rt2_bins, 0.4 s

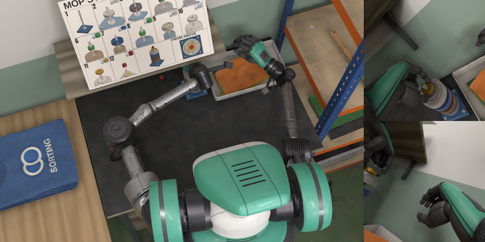R 710 -119 134, 62 71 -34, 27 21 94, 20, tips 15 29 124, 21 64 125, 4 65 125, -12 64 122, -28 67 109. L 629 57 170, 21 4 -98, -95 -24 -22, 12, tips 5 -27 124, 26 -64 126, 7 -44 69, -10 -41 63, -22 -41 56. Base. Camera -278 143 1709, 41 -1 -91, -12 -99 -4

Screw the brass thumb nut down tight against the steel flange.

0 128 128 128 128 128 128 201 128 128 128 128 128 128 128 128 128 128 128 128 128 128 128 128 128 128 128 128 128 229 120 138 129 135 119 130 128 128 128 128 128 128 128 128 128 128 128 128
